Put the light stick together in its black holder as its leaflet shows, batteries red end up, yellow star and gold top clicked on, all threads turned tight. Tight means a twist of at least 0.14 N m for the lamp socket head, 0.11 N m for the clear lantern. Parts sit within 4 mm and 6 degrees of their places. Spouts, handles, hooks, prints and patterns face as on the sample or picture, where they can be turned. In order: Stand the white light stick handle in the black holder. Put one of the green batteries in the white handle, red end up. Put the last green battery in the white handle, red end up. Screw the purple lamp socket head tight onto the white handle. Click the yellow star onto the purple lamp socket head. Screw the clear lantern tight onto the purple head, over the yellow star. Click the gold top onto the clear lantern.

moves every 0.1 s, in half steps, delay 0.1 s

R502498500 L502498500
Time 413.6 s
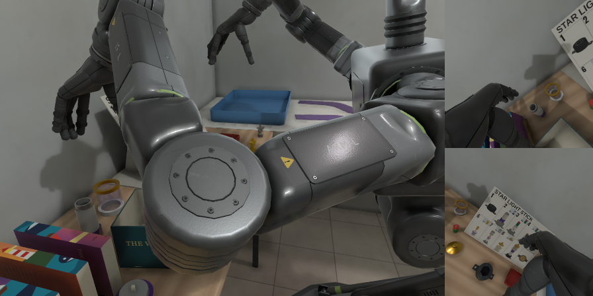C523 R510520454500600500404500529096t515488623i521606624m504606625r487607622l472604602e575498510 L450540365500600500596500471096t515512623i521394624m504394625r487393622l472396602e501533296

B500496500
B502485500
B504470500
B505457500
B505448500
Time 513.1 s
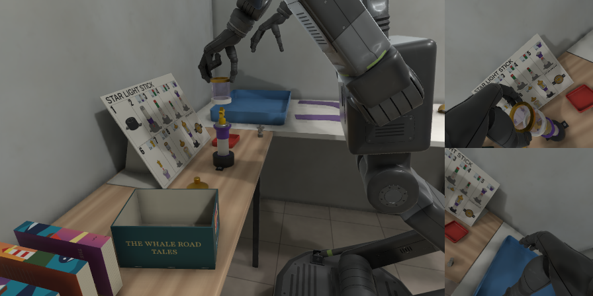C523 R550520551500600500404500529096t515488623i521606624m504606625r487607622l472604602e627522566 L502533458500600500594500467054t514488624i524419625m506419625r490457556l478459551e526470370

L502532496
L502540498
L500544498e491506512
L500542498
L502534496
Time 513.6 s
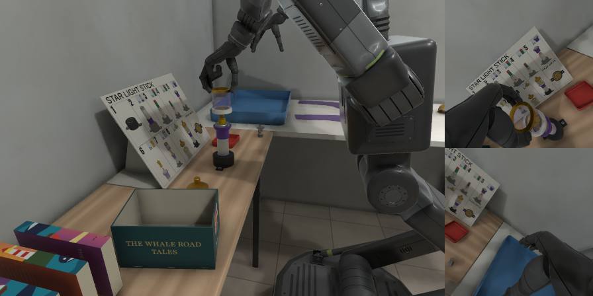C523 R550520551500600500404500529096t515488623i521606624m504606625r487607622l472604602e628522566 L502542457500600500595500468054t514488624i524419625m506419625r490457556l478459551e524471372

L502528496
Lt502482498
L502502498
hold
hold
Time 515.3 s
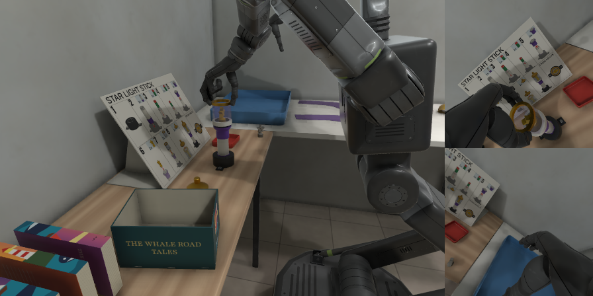C523 R550520551500600500404500529096t515488623i521606624m504606625r487607622l472604602e628522566 L502550457500600500595500468054t515488624i524419625m506419625r490457556l478459551e522474374

hold
L500500498500522500500
L500500498500548500500e486522457
L500502496500572500500
L500502494500586500500
L500500496500590500500e469562437
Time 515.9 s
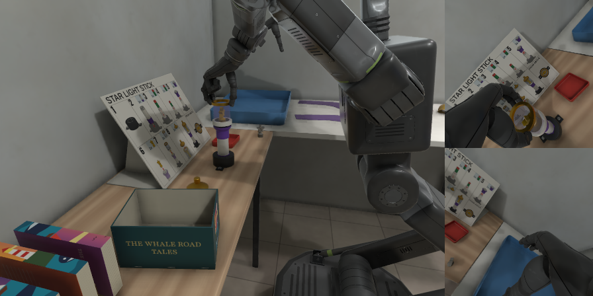C523 R550520551500600500404500529096t515488623i521606624m504606625r487607622l472604602e627522566 L502550457500600500581500441054t515488624i524419625m506419625r490457556l478459551e519478366

L500500498502590500500e460584450
L500500500502590500500e448616464
Re500502502 L498502498500588498500t500482498e444636488
L498502496500592498500e449638516
L498502496500600500500e460614540
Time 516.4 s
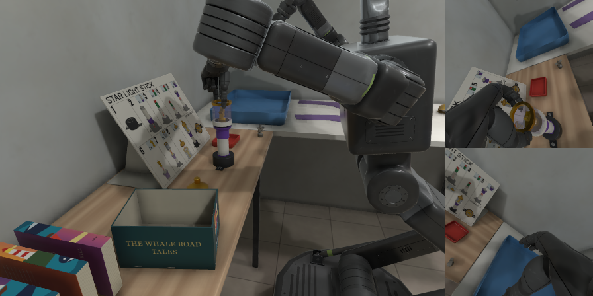C523 R550520551500600500404500529096t515488623i521606624m504606625r487607622l472604602e628523566 L502550457500600500512500401054t515488624i524419625m506419625r490457556l478459551e507503355

L500502496500604500500
L502502498500608498500
L500502498500608498500
L500502498500608500500e494502596
L502500498498606500500
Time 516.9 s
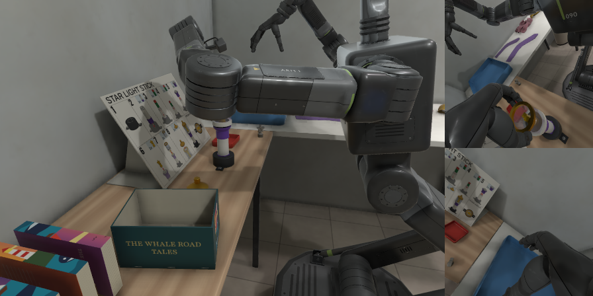C523 R550520551500600500404500529096t515488623i521606624m504606625r487607622l472604602e627523566 L502550457500600500427500432054t515488624i524419625m506419625r490457556l478459551e500523372

L502500498498608502500e507476606
L502502498498606500500t499482498e518456593
L500502498498598500500e524440583
L502500498498588502500e535416572
L502500496500578502500e543400560
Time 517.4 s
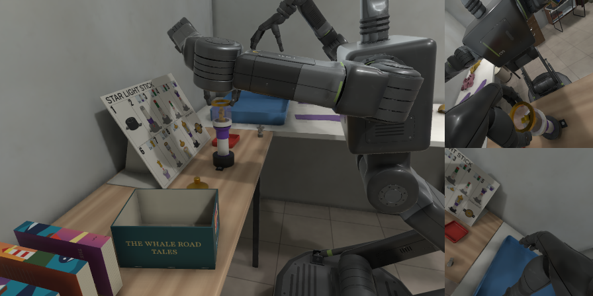C523 R550520551500600500404500529096t515488623i521606624m504606625r487607622l472604602e627522566 L502550458501600500402500520054t514488624i524419625m506419625r490457556l478459551e503514395

L500500496500566502500e548412550
L500500496498548500500t500490499i500505500m500505499e540442542
L498500498498526500500t500499500i500501500m500501500
L498500498500510502500t500501500i500499500m500499500
L500500496500504502500t500501500i500498500m500499500
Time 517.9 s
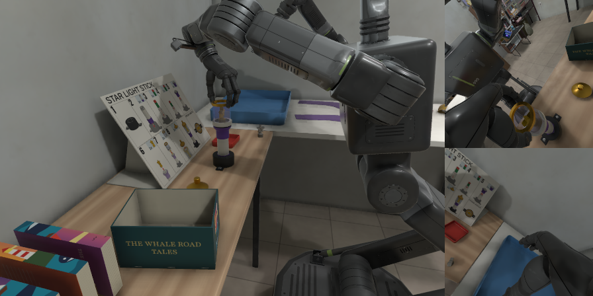C523 R550520551500600500404500529096t515488623i521606624m504606625r487607622l472604602e627523566 L502550457501600500425501566055t514489624i524419625m506418625r490457556l478459551e512496406

Lt500502500i500498500m500498500
L502498498t500502500i500498500m500497500
Lt501505500i500496500m500494500r500502502l500501502
Lt501503500m500496500r500502506l500502505
Ll500501504
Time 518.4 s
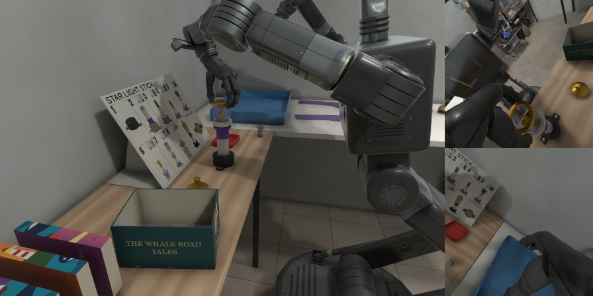C523 R550520551500600500404500529096t515488623i521606624m504606625r487607622l472604602e627523566 L502551457500600500426500567063t514493624i524415625m506414625r490458557l478459552e512496407

L504496496
Lr500500502l501500502
Lr500500502
Lr500500502
Lr500500502l500500502
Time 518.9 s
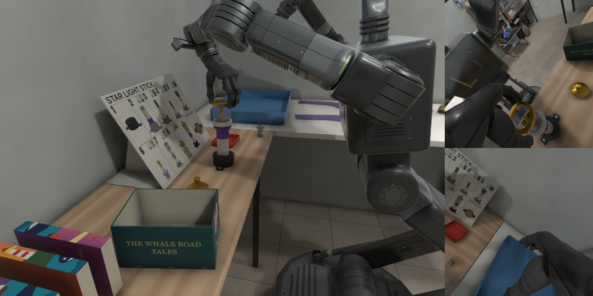C523 R550520551500600500404500529096t515488623i521606624m504606625r487607622l472604602e627523566 L502550457500600500426500567067t515494624i524413625m506412625r490460563l479460557e512496406

L502498498500498500500r500500502
L502498498500480500500
L502498498502456500500r500500501l501500501
L500498496502428500500e476516457
L500500496500408500500e467530430
Re504502500 L500500496500394500500e462542408
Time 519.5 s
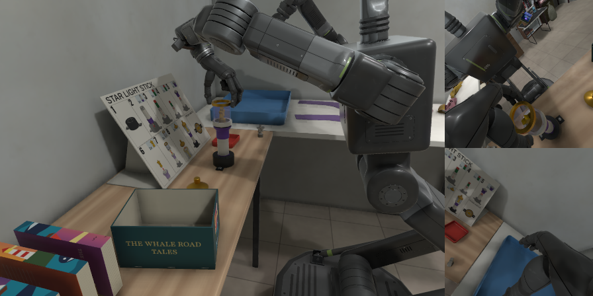C523 R550520551500600500404500529096t515488623i521606624m504606625r487607622l472604602e627522566 L502550457500600500406500534067t515494624i524413625m506412625r490460566l479461559e510497401

L500498496502392500500e466546396
L502496496502390500500e477540391
L502496496502392500500
L502496498502392500500
L502496498502392500500e524462411
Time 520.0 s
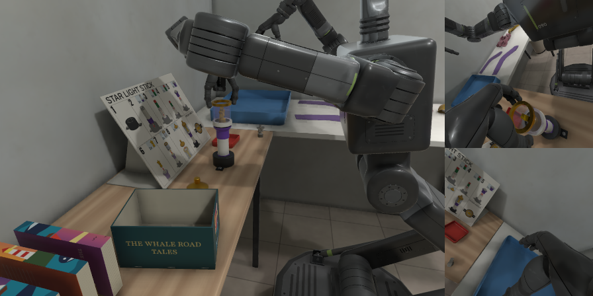C523 R550520551500600500404500529096t515488623i521606624m504606625r487607622l472604602e628522566 L502551457500600499421499439067t515494624i524413625m506412625r490460566l479461559e503506375

L502496498502392500500
L502498498502394500500e547424442
L502498498502400500500
L502498498502408500500e570388503
L502498498500412500500
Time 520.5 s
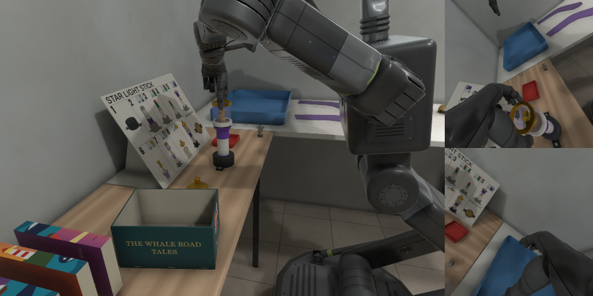C523 R550520551500600500404500529096t515488623i521606624m504606625r487607622l472604602e628523566 L502551457500600500504500400067t515494624i524413625m506412625r490460566l479461559e513490358

L502496498500414500500e611362575
L502496498500414500500
L502496498500418502500
L502498496500422500500e621438615
L500498496500422500500e573474579
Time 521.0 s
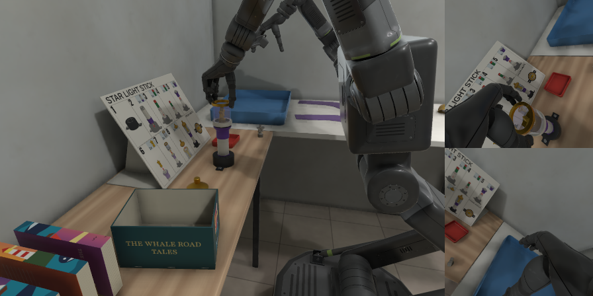C523 R550520551500600500404500529096t515488623i521606624m504606625r487607622l472604602e628522566 L502550457500600499572500431067t515494624i524413625m506412625r490460566l479461559e542457379

L498500496502410500500e526498557
L496498498502398502500e494510552
L498498500500392500500e466526553
L502498502500392500500e444538550
L502500500500392500500e428552549
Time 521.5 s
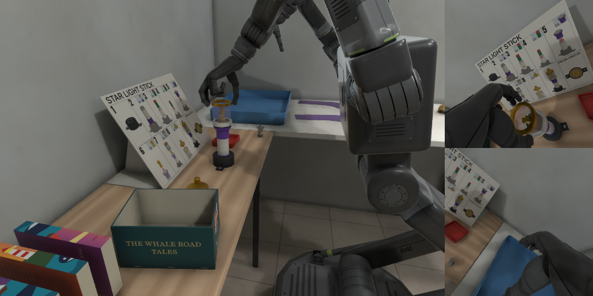C523 R550520551500600500404500529096t515488623i521606624m504606625r487607622l472604602e627522566 L502550457499600500599501512067t515494624i524413625m506412625r490460566l479461559e549457395

L502500498500396498500t500496500i500503500m500503500e422562545
L502500498500414498500t500494500i500505500m500505500e432560535
L502500498500438498500t500494500i500505500e449548524
L502500498500468498500t500495500i500505500m500505500e466532511
L502500496500494500500t500500501i500501500m500505500e480518499
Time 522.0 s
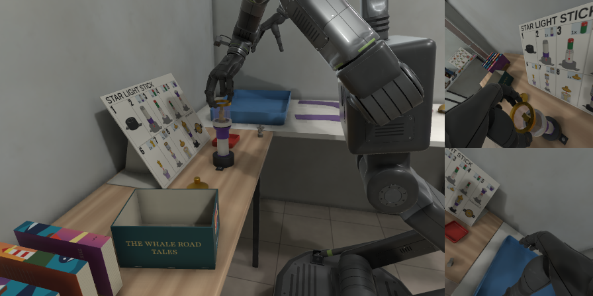C523 R550520551500600500404500529096t515488623i521606624m504606625r487607622l472604602e627522566 L502550457500600500564500577058t515489624i524417625m506416625r490460566l479461559e532470405

L500498496500504500500m500501500e484512493
L500498496500510500500t501492500i499503500m500501500r500500499e484510489
L500500498500526500500t501484499i499506500m500504500r500500497l500500497e481508479
L502500498500546500500t501480497i499509499m500507499
L502500498502574498500t501482497r500500497
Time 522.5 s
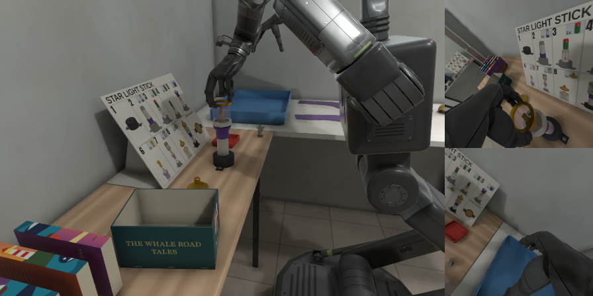C523 R550520551500600500404500529096t515488623i521606624m504606625r487607622l472604602e627522566 L502550457500600499573501568055t515488625i524418625m506418625r490460564l479460558e527473402

L500500496502594500500i499511499m500509498r500500497l501500498
L500498496500604500500l501499498e480502411
L502498498500606500500t500483498r500500497l500499498
L502498500500606500500e470528399
L502500498500606500500t500482498m500508499r500499497l500500498
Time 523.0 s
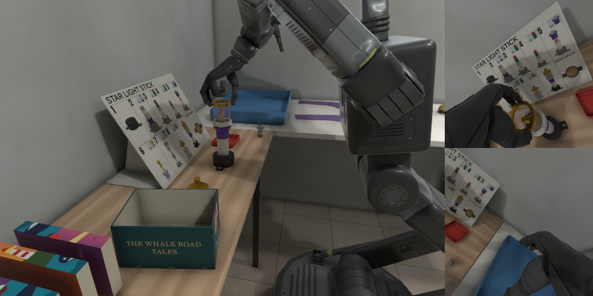C523 R550520551500600500404500529096t515488623i521606624m504606625r487607622l472604602e627523566 L502550457500600500599500486054t515488624i524418625m506419625r490460560l479460554e521474382

L502500496500602500500e472550407
L500500496500598498500r500499498l500499498
L500500498500594498500
L500498498502588500500
L500498498502586500500r499499499l500499499e461594470
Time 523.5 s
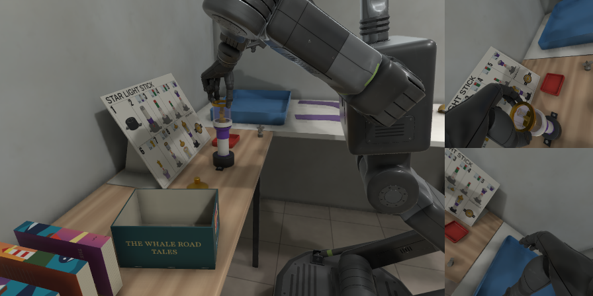C523 R550520551500600500404500529096t515488623i521606624m504606625r487607622l472604602e627523566 L502550457500600500550500414054t514488624i524419625m506419625r490459557l478459552e513488359

Re502500500 L500500498500588500500e452622490
L500500496500590500500e453630516
L500500496500594500500
L502500496500600500500
L502500498500604502500
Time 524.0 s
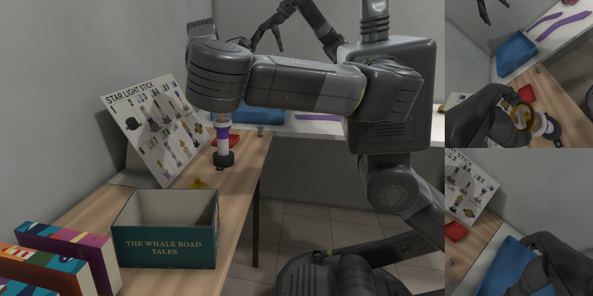C523 R550520551500600500404500529096t515488623i521606624m504606625r487607622l472604602e628523566 L502550457500600500471500404054t514488624i524419625m506419625r490458556l478458551e503516358

L502500498500606502500
L502500498500608500500e490506600
L502500498498608500500e500490600
L500500498500606502500
L502500496500606502500e514466597
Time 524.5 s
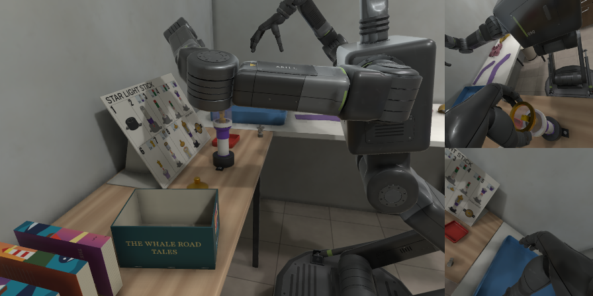C523 R550520551500600500404500529096t515488623i521606624m504606625r487607622l472604602e627523566 L502551457501600500405501470054t514488624i524419625m506419625r490458556l478458551e500521380

L502500496500600502500e522438581
L502500498498588504500e533414570
L500500498500580502500e541406564
Re500502500 L500498496500568502500e546412554
L500498496500550500500t500488499i500506500m500505499e538440538
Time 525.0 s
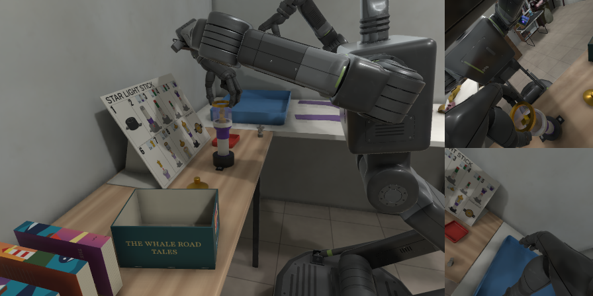C523 R550520551500600500404500529096t515488623i521606624m504606625r487607622l472604602e628522566 L502551457501600500414501551054t514488624i524419625m506419625r490458556l478458551e507505401

L500498496500530500500t500497500i500501500m500501500e525466525
L500498496500514500500t500501500i500499500m500499500
Lt500501500i500499500m500499500
Lt500501500i500498500m500498500
Lt500502500i500497500m500497500
Lt500505500i500495500m500495500r500501502l500501501
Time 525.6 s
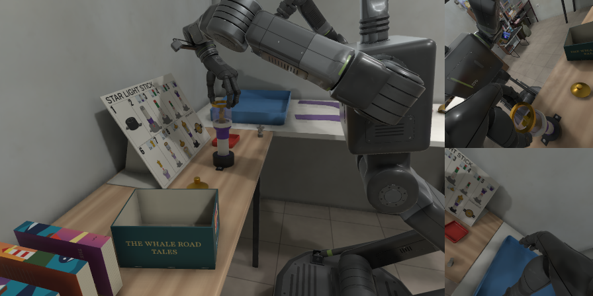C523 R550520551500600500404500529096t515488623i521606624m504606625r487607622l472604602e627522566 L502551457501600500426501567058t514490624i524417625m506417625r490458556l478458551e512496406

Lt501504500r501503503l501502505
Lr500501506l500501503
L500498498500494500500r500500504l501502505
L500498498500474500500r500500503
L500500498502450502500m501500500r500500502
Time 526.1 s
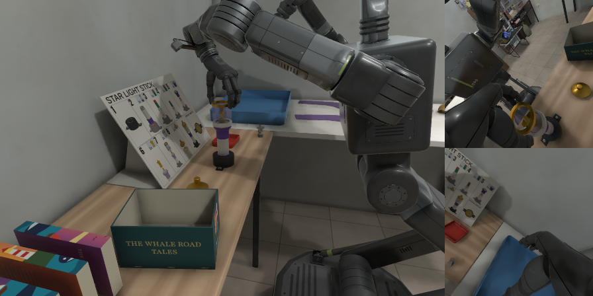C523 R550520551500600500404500529096t515488623i521606624m504606625r487607622l472604602e627523566 L502551457501600499424501566067t515495625i524412625m506412625r490460562l478460555e512496406

L500500496502420502500t500499500r500500502l500500502e474516445
L502498496500402500500r500500502e461538420
L500498496500392498500r500500502e462546406
L500496496502392500500r500500502e470540399
L502496496502392500500e483532391
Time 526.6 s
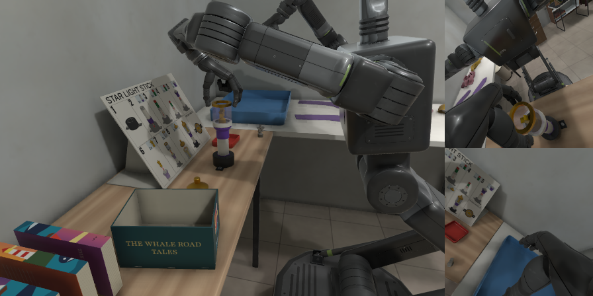C523 R549520551500600500404500529096t515488623i521606624m504606625r487607622l472604602e627523566 L502551457500600499400500499067t515494625i524412625m507412625r490460565l478461559e505502390

L504496498502390500500
L502498498502390500500
L502498498502392500500e526460413
L500496498502390500500
L500496498502394500500e550416452
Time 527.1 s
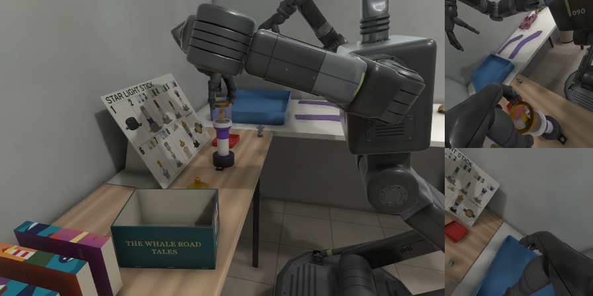C523 R550520551500600500404500529096t515488623i521606624m504606625r487607622l472604602e628522566 L502551457500600499447500415067t515494625i524412625m507412625r490460566l478461559e505502364

L502498498502402500500
L502498498500410502500
L504496498500414500500e588372546
L504498498500416500500
L502498498500416500500e631376612
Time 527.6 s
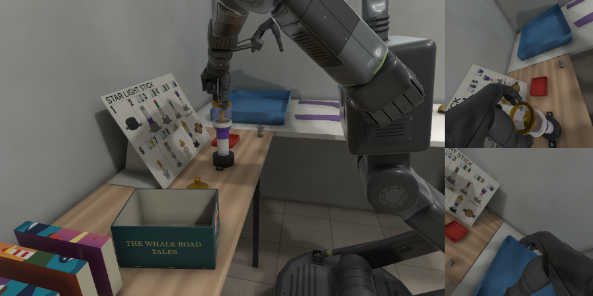C523 R550520551500600500404500529096t515488623i521606624m504606625r487607622l472604602e627523566 L502551457500600500531500405067t515494625i524412625m507412625r490460566l478461559e522475362

L500498498500416500500
L498496496500414500500e619440617
L500498496500406500500e570476587
L498498496500398502500e517502563
L498498498502394502500e478520551
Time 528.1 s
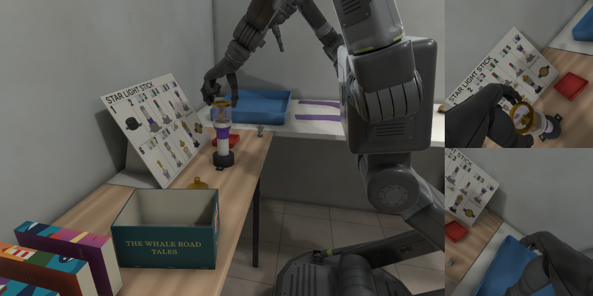C523 R550520551500600500404500529096t515488623i521606624m504606625r487607622l472604602e627522566 L503551457501600499590499456067t515494625i524412625m507412625r490460566l478461559e552454390

L500498500502392500500e450534550
L502500500500392498500e432548549
L502500500500392498500e422560549
L502500500500406498500t500496500i500505500m500505500e426562541
L502500498500426498500e441556529
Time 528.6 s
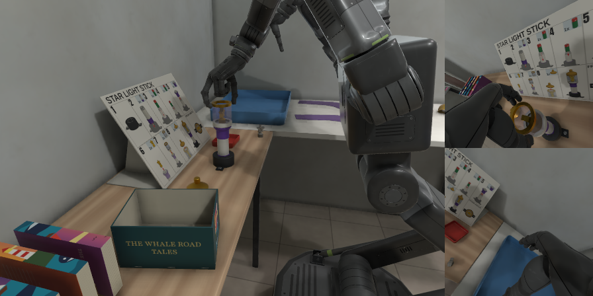C523 R550520551500600500404500529096t515488623i521606624m504606625r487607622l472604602e627522566 L502551457499600500591501541067t515494625i524412625m507412625r490460566l478461559e539463402

L502500496500456498500t500496500i500505500m500505500e459540516
Lt500496500i500505500m500505500e474524503
L502498498500500500500t500501500i500505500m500505500
L502500496500506500500t500499500i499500500m499500500e484510493
L502498498500520500500t500492500i499502500m500502500r500500499e477512481
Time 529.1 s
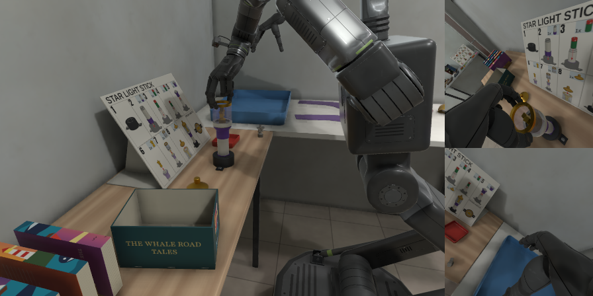C523 R550520551500600500404500529096t515488623i521606624m504606625r487607622l472604602e627522566 L502551457500600500563500577057t515491625i524419625m507419625r490460566l478461559e530472405

L500500498500538500500t500484499i499505500m500505499r500500497l501500497
L500500498500564500500t500482498i500509499m500508498
L502498498500588500500r500500497
L502498496500602500500t501482498i499511499m500510498r500500497l501500498
L500498496502604500500i499510499r500500497l501499498e476508403
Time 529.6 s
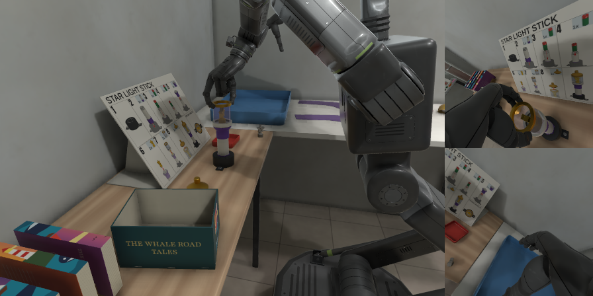C523 R550520551500600500404500529096t515488623i521606624m504606625r487607622l472604602e627522566 L502551457500600499591500541054t515488625i524419625m506419625r490460563l479461556e525473394

L500498498502606498500r500500497l500500498
L502498498500606500500r500500497l500500498e470536399
L502500498500604500500
L502498498500598500500t500482498r500499498l500499498e474552415
L500498496500594500500
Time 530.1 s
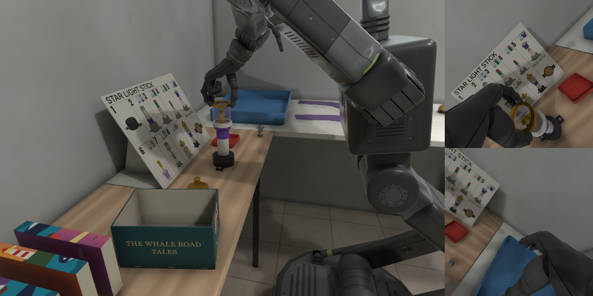C523 R550520551500600500404500529096t515488623i521606624m504606625r487607622l472604602e627523566 L502551457500600500585500448054t515489625i524419625m506419625r490460559l479460553e517480368

L500498496502590500500
L500498498502588500500r499499499l500499499e464588460
L500498498500586500500e453616480
L500500498500588500500e452630502
L500500496500592500500r500499499e461612526
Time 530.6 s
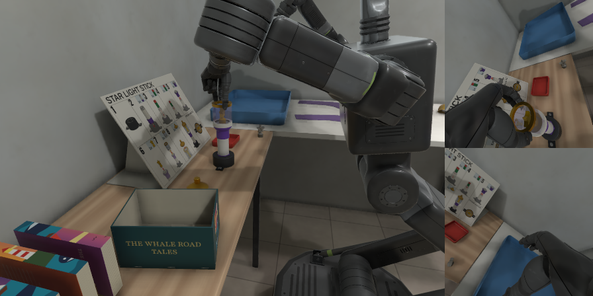C523 R550520551500600500404500529096t515488623i521606624m504606625r487607622l472604602e627523566 L502551457500600500520500402054t515489625i524419625m506420625r490459557l478459551e508502355

L500498496500598500500
L502500498500604500500
L502500498500606500500
L502500498500606502500e488514594
L502500498500608502500e496494598
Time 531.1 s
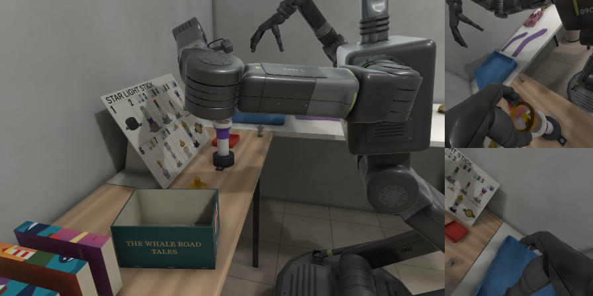C523 R550520551500600500404500529096t515488623i521606624m504606625r487607622l472604602e627523566 L502551457501600500436500423054t515489625i524419625m506419625r490458556l478459551e500522368

L500498498500606502500
L500500496500606500500e510478601
L502500496500602500500e520448585
L502498498500594502500e529426573
L502498498500588502500e539408568
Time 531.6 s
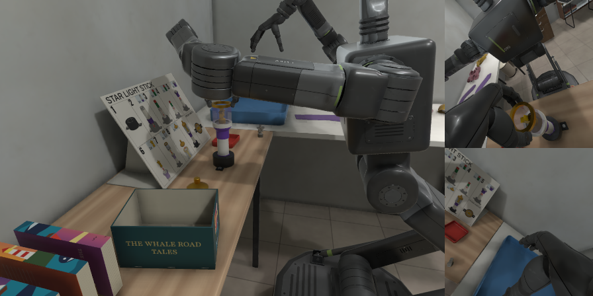C523 R550520551500600500404500529096t515488623i521606624m504606625r487607622l472604602e627522566 L502551457501600500400501510054t515489625i524419625m506420625r490458556l478459551e502517392

Re498502500 L500498496500576502500e546408558
L498498496500560500500t497481497m500508499r500499499e542430546
L498498494500536500500t492481497m501507499e527460529
Lt488482497i501511499
Lt486482497
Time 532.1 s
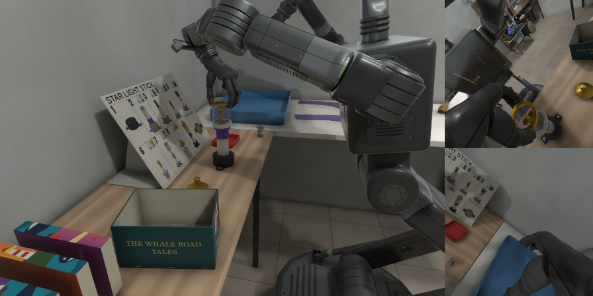C523 R550520551500600500404500529096t515488623i521606624m504606625r487607622l472604602e627522566 L503551458501600500422501563053t523488625i522418625m505422625r490457556l478459551e511498405

Lt485482497
Lt492486498i501509499m501505499
Lt496495500i501504500m501502500
Lt501500500i500499500m500499500
Lt500501500i500499500
L498498496500502500500t500501500i500498500m500498500
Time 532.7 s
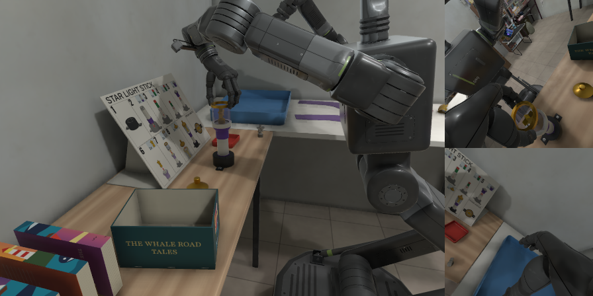C523 R550520551500600500404500529096t515488623i521606624m504606625r487607622l472604602e627522566 L502551457500600500423501564056t523490625i522417625m504420625r490457556l478459551e511497405

L500496498t500502500i500498500m500498500
L502494498t499505500i500495500m500494500r500500501l500500501
L502484498500498502500t496507500i501492500m501489500r500502504l500501503e510484506
L502472496t494506500i501495500m502491500r500503505e520468507
L500456492502494500500t494503500i501498500m502496500r500501506l501502505e528454505
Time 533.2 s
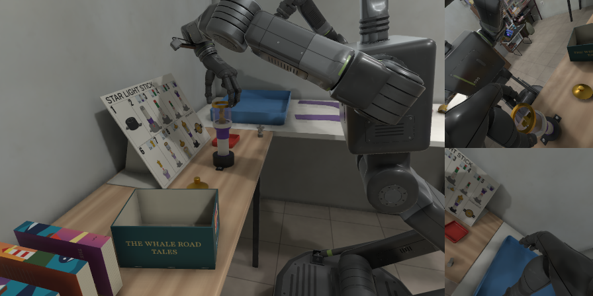C523 R550520551500600500404500529096t515488623i521606624m504606625r487607622l472604602e627522566 L502549457500600499422501563071t521496625i522410626m505411625r490459558l478459553e512496406

L497450486502488500500r500500503l500500503e532448503
L491468472500478500500r500500502l500500503
L486500459500470500500r500500502l500500502e484498455
L482520453500464500500e468516443
L480522453500462500500t499499500i501501500m500502500r500500503l501501502e469522437
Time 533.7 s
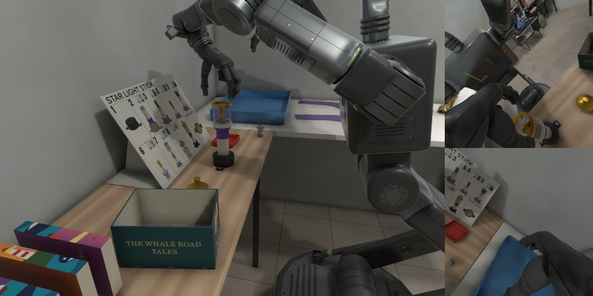C523 R550520551500600500404500529096t515488623i521606624m504606625r487607622l472604602e627522566 L500543451500600500412500548074t516498625i523409626m506409625r490460564l478460558e515487401

L484520455500462500500t499493500i501507500m500508500e473522437
L484520457500462500500t499489500i500511500m500512500e475526437
L484518457500464500500t500490500i500511500m500512500e479526437
L484520453500464500500t500490500i500512500m500512500e481528435
L484520455502464500500t500491500i500510500m500505500e489522433
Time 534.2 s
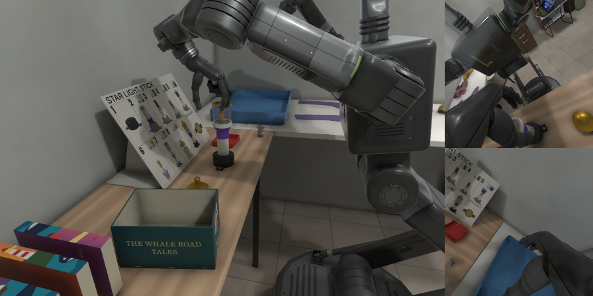C523 R550520551500600500404500529096t515488623i521606624m504606625r487607622l472604602e627523566 L495549440500600500401500515051t515487625i524421626m506422626r490460566l479461559e508493383

L482520455502462500500t500491500i500506500m500505500e493520436
L484518455500464500500t500499499m500503499e495526434
L484520455500464500500t500494499i499505499m500507499r500500498l500499499
L482522455500462500500t500500499i500501500m500501500r499500500l500499500
L482522455500462500500t500494499i500503499m500502499r500500499e503526440
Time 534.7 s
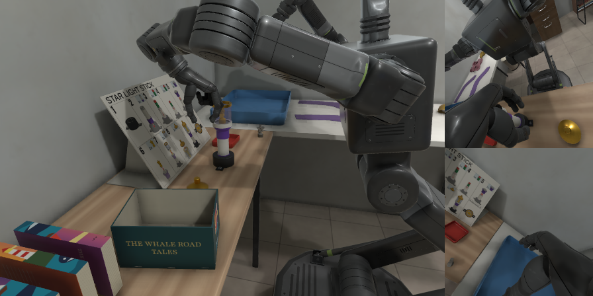C523 R550520551500600500404500529096t515488623i521606624m504606625r487607622l472604602e628522566 L490555428500600500402500481031t515478624i523431625m506432625r490460565l479461559e506500366

L482528455500464500500t500500501i500498500m500498500r500500501l500500501e505530440
L484538455500464500500t500500501e505536438
L486560459500468500500e504550444
L487580465500472500500e502552456
L493586478500482500500e501544472
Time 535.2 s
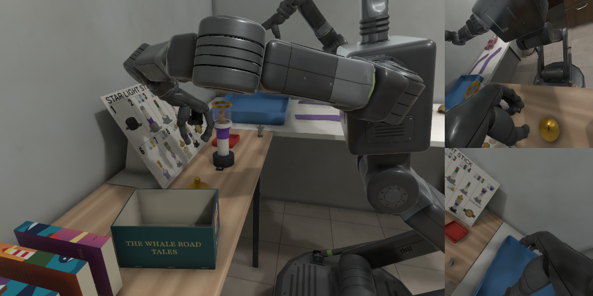C523 R550520551500600500404500529096t515488623i521606624m504606625r487607622l472604602e627523566 L485567417501600500413500451032t515477625i523430625m506430625r490460566l479460560e507509350

L497578488502492500500e499532488
L500558494502496502500
L500540496
L502518498
L502506498
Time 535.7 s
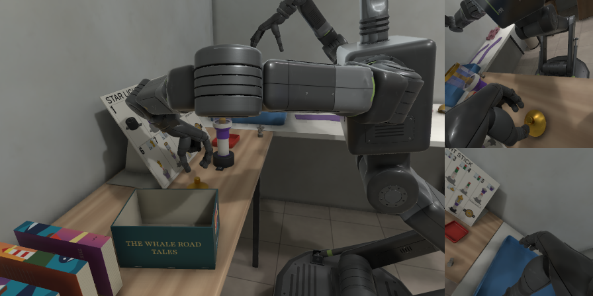C523 R550520551500600500404500529096t515488623i521606624m504606625r487607622l472604602e627523566 L484584415500600500417500445032t515477625i523430625m506430625r490460566l479460560e507517346

hold
hold
L500506500
L500516500
L500528500
L500534500
